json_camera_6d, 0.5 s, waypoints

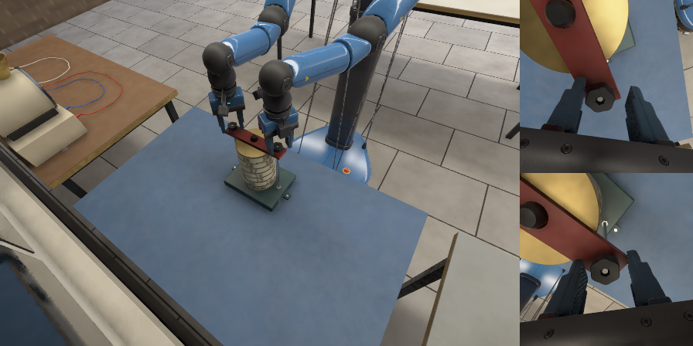R -88 -150 798, 7 59 80, -97 22 -8, 48. L 57 -79 729, 10 57 81, 92 -36 14, 48. Base. Camera 800, -8 -58 -81
{"right": {"position": [-0.088, -0.150, 0.798], "rotation": [0.224, 0.775, -0.591, -0.972, 0.219, -0.082], "gripper": 0.048}, "left": {"position": [0.057, -0.079, 0.729], "rotation": [-0.372, -0.737, 0.564, 0.923, -0.359, 0.140], "gripper": 0.048}, "base": [0.000, 0.000, 0.000]}

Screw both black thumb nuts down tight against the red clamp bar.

{"right": {"position": [-0.087, -0.146, 0.793], "rotation": [0.097, 0.801, -0.591, -0.992, 0.125, 0.006], "gripper": 0.048}, "left": {"position": [0.052, -0.075, 0.727], "rotation": [-0.282, -0.763, 0.581, 0.956, -0.273, 0.105], "gripper": 0.048}, "base": [0.000, 0.000, 0.001]}
